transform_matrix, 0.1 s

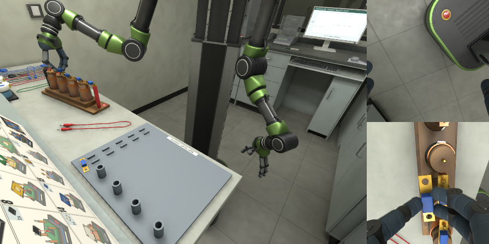R 310 -642 1027, -1 0 -100, -100 8 1, 9, tips 0 -14 145, 12 12 147, -12 12 146. L 166 315 674, -11 -10 -99, -69 -71 15, 126, tips 0 75 145, 12 -74 147, -12 -74 147. Base. Camera 915 192 1337, -79 -26 -56, -35 93 6
right matrix: -0.082 -0.997 -0.009 0.310 -0.997 0.082 -0.003 -0.642 0.004 0.009 -1.000 1.027; gripper: 0.009; thumb: 0.000 -0.014 0.145; index: 0.012 0.012 0.147; middle: -0.012 0.012 0.146
left matrix: 0.712 -0.693 -0.111 0.166 -0.702 -0.705 -0.097 0.315 -0.011 0.147 -0.989 0.674; gripper: 0.126; thumb: 0.000 0.075 0.145; index: 0.012 -0.074 0.147; middle: -0.012 -0.074 0.147
base: 0.000 0.000 0.000

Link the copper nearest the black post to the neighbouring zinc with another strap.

right matrix: -0.130 -0.991 -0.018 0.283 -0.992 0.130 -0.005 -0.697 0.007 0.018 -1.000 1.033; gripper: 0.000; thumb: 0.000 -0.005 0.142; index: 0.012 0.005 0.144; middle: -0.012 0.006 0.144
left matrix: 0.712 -0.694 -0.110 0.167 -0.702 -0.705 -0.097 0.315 -0.011 0.147 -0.989 0.674
